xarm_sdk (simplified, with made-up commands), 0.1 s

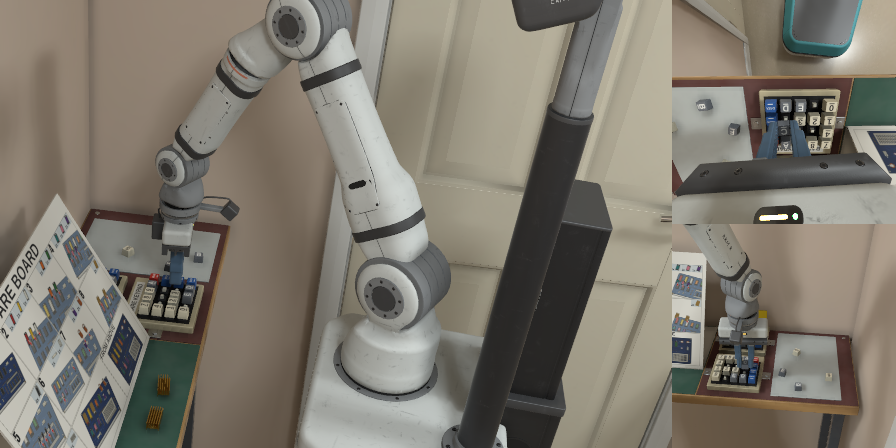R 448 -187 58, 0 0 -100, -18 98 0, 17. Base. Camera 120 1109 977, 4 -86 -51, -98 -12 13
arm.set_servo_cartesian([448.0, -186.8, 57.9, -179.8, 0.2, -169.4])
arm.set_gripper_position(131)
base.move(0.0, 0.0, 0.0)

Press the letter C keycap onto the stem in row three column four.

arm.set_servo_cartesian([444.7, -183.8, 53.7, -179.8, 0.2, -173.9])
arm.set_gripper_position(0)
base.move(0.2, 0.0, 0.0)
